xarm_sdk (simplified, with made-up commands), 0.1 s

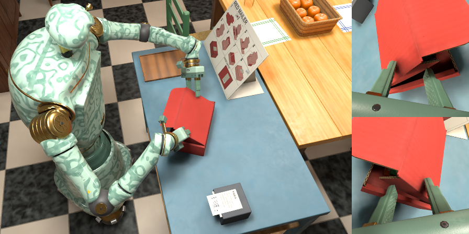R 518 -91 118, 32 64 -70, 76 27 59, 46. L 551 131 119, 11 -71 -70, -64 49 -60, 46. Base. Camera 558 -774 1213, -6 58 -82, 100 9 -1
right.set_servo_cartesian([517.9, -90.5, 117.8, 139.6, -23.7, 128.6])
right.set_gripper_position(353)
left.set_servo_cartesian([551.0, 131.3, 118.9, -139.5, -23.2, -146.0])
left.set_gripper_position(353)
base.move(0.0, 0.0, 0.0)

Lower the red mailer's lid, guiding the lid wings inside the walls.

right.set_servo_cartesian([519.1, -89.6, 115.4, 139.8, -23.7, 128.4])
right.set_gripper_position(348)
left.set_servo_cartesian([551.2, 130.5, 117.8, -139.7, -23.3, -146.0])
left.set_gripper_position(350)
base.move(0.1, 0.0, 0.0)
